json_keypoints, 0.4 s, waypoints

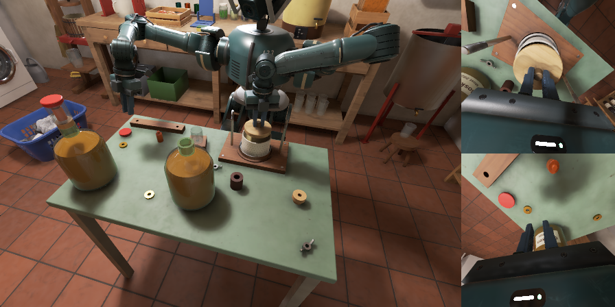R 464 -364 926, 24 -5 -97, 20 98 0, 20. L 331 105 913, 0 0 -100, -46 89 0, 17. Base. Camera 995 253 1400, -68 -26 -69, -37 93 2
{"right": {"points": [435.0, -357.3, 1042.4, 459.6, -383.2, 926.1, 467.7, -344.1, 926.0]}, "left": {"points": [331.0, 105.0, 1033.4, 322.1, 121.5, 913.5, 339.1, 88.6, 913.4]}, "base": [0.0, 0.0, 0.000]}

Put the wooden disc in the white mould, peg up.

{"right": {"points": [435.0, -357.3, 1042.4, 459.5, -383.2, 926.1, 467.6, -344.2, 925.9]}, "left": {"points": [333.5, 105.6, 1024.5, 327.3, 113.7, 904.5, 336.5, 95.9, 904.5]}, "base": [-0.2, 0.0, 0.000]}
